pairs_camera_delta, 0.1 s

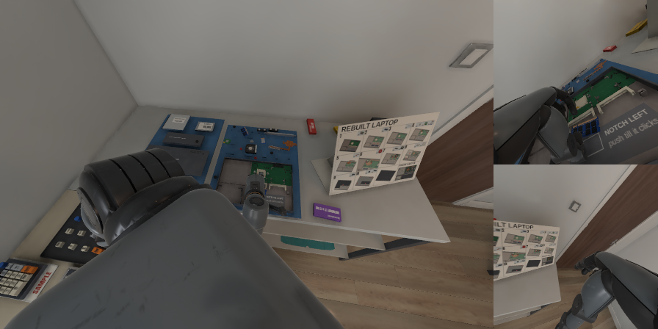R 555 45 251, 0 58 82, 74 -55 39, 96, tips 17 -13 122, 29 106 123, 6 107 125, -18 107 121. L 45 98 693, 0 31 95, -2 95 -31, 19, tips 17 -22 108, 26 -70 109, 6 -44 75, -13 -40 67. Base. Head 48 55. Camera 661, 0 -58 -82

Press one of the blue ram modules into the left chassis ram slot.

R: position x=+0 y=+0 z=+0 | L: position x=+6 y=-8 z=+10 rotation rx=+0.1 ry=+2.7 rz=+3.9 grip=+1 thumb thumb_x=+0 thumb_y=+0 thumb_z=+0 index index_x=+0 index_y=+0 index_z=+0 middle middle_x=+0 middle_y=+0 middle_z=+0 ring ring_x=+0 ring_y=+0 ring_z=+0 | head pan=-0.1 tilt=+0.0
